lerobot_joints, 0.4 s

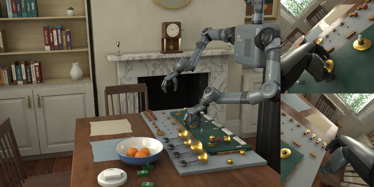R joints 36 91 -77 121 22 -33 79, 506 -323 182, -1 0 -100, 100 5 -1, 54, tips 17 11 123, 27 82 125, 6 82 125, -13 40 67. L joints 14 33 -63 101 -12 -66 78, 472 71 54, 3 0 -100, -100 -5 -3, 57, tips 17 -9 123, 27 -81 125, 6 -82 125, -13 -40 65. Torso joints 763. Base. Camera 1011 1602 654, -14 -96 -24, -99 15 -3
{"right_j1.pos": 36.5, "right_j2.pos": 91.4, "right_j3.pos": -76.7, "right_j4.pos": 121.0, "right_j5.pos": 21.6, "right_j6.pos": -33.4, "right_j7.pos": 79.5, "right_grip.pos": 57, "right_thumb_x.pos": 17.3, "right_thumb_y.pos": 11.4, "right_thumb_z.pos": 123.5, "right_index_x.pos": 26.8, "right_index_y.pos": 81.9, "right_index_z.pos": 124.6, "right_middle_x.pos": 5.6, "right_middle_y.pos": 82.3, "right_middle_z.pos": 124.5, "right_ring_x.pos": -13.1, "right_ring_y.pos": 40.2, "right_ring_z.pos": 66.6, "left_j1.pos": 13.6, "left_j2.pos": 32.9, "left_j3.pos": -63.0, "left_j4.pos": 101.3, "left_j5.pos": -11.7, "left_j6.pos": -65.7, "left_j7.pos": 78.4, "left_grip.pos": 59, "left_thumb_x.pos": 16.5, "left_thumb_y.pos": -8.7, "left_thumb_z.pos": 123.1, "left_index_x.pos": 26.7, "left_index_y.pos": -81.3, "left_index_z.pos": 124.6, "left_middle_x.pos": 5.6, "left_middle_y.pos": -82.3, "left_middle_z.pos": 125.0, "left_ring_x.pos": -13.1, "left_ring_y.pos": -40.0, "left_ring_z.pos": 64.7, "t1.pos": 763.2, "forward.pos": 0.0, "left.pos": 0.0, "turn_left.pos": 0.0}

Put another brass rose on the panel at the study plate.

{"right_j1.pos": 36.6, "right_j2.pos": 91.6, "right_j3.pos": -76.7, "right_j4.pos": 121.2, "right_j5.pos": 21.8, "right_j6.pos": -33.4, "right_j7.pos": 79.4, "right_grip.pos": 56, "right_thumb_x.pos": 17.3, "right_thumb_y.pos": 11.1, "right_thumb_z.pos": 123.5, "right_index_x.pos": 27.1, "right_index_y.pos": 82.1, "right_index_z.pos": 124.6, "right_middle_x.pos": 5.6, "right_middle_y.pos": 82.3, "right_middle_z.pos": 124.6, "right_ring_x.pos": -13.2, "right_ring_y.pos": 40.4, "right_ring_z.pos": 66.4, "left_j1.pos": 14.5, "left_j2.pos": 34.3, "left_j3.pos": -62.8, "left_j4.pos": 105.1, "left_j5.pos": -10.0, "left_j6.pos": -68.5, "left_j7.pos": 77.7, "left_grip.pos": 59, "left_thumb_x.pos": 16.7, "left_thumb_y.pos": -10.1, "left_thumb_z.pos": 123.3, "left_index_x.pos": 26.9, "left_index_y.pos": -81.3, "left_index_z.pos": 124.6, "left_middle_x.pos": 5.6, "left_middle_y.pos": -82.5, "left_middle_z.pos": 125.0, "left_ring_x.pos": -13.3, "left_ring_y.pos": -39.9, "left_ring_z.pos": 66.6, "t1.pos": 762.0, "forward.pos": 0.0, "left.pos": 0.0, "turn_left.pos": 0.0}
